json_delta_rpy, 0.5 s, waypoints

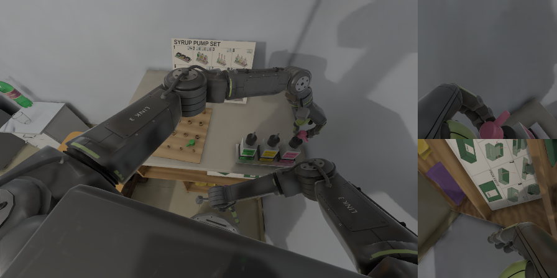R 241 -77 687, -35 -56 -75, 91 -4 -40, 96, tips 15 -12 123, 21 106 124, 4 106 125, -13 107 122, -28 104 102. L 491 -213 977, -4 -4 -100, -10 99 -3, 16, tips 16 -30 124, 23 -63 125, 6 -59 124, -10 -43 56, -22 -42 51. Base. Head 16 56. Camera 90 19 1427, 53 15 -83, 28 -96 0

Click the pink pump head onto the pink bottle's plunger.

{"right": {"position": {"x": 1.1, "y": -0.4, "z": -0.5}, "rotation": {"roll": 0.0, "pitch": 0.1, "yaw": 0.0}, "thumb": {"thumb_x": 0.0, "thumb_y": 0.1, "thumb_z": 0.0}, "index": {"index_x": 0.0, "index_y": -0.1, "index_z": 0.0}, "ring": {"ring_x": 0.0, "ring_y": -0.1, "ring_z": 0.0}}, "left": {"position": {"x": 1.3, "y": 1.1, "z": -13.3}, "rotation": {"roll": 0.6, "pitch": 0.2, "yaw": 0.0}, "grip": 0.01, "thumb": {"thumb_x": 2.4, "thumb_y": -18.3, "thumb_z": -6.0}, "index": {"index_x": -2.3, "index_y": 15.8, "index_z": -5.7}, "middle": {"middle_x": 0.0, "middle_y": 3.7, "middle_z": -1.5}, "ring": {"ring_x": -0.1, "ring_y": 0.3, "ring_z": 0.0}, "little": {"little_x": 0.3, "little_y": 0.0, "little_z": 0.0}}, "head": {"pan": 0.1, "tilt": 0.0}}
